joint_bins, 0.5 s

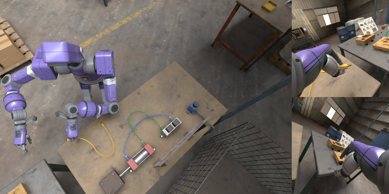R joints 30 67 -12 118 33 -49 42, 531 -339 183, 41 0 -91, 91 0 41, 29, tips 15 17 124, 15 77 125, 6 44 74, -10 41 66. L joints 64 6 -54 115 -3 -103 77, 502 -65 202, 31 -27 -91, -93 -30 -23, 4, tips 16 -32 124, 17 -58 125, 6 -45 62, -10 -43 56. Torso joints 479. Base. Camera 731 348 1404, -39 9 -92, 7 100 6

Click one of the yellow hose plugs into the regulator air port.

128 128 128 130 127 126 129 76 128 128 128 128 128 128 128 128 128 128 128 128 127 129 129 130 128 128 128 0 128 128 128 128 128 128 128 128 128 128 128 128 128 120 142 141
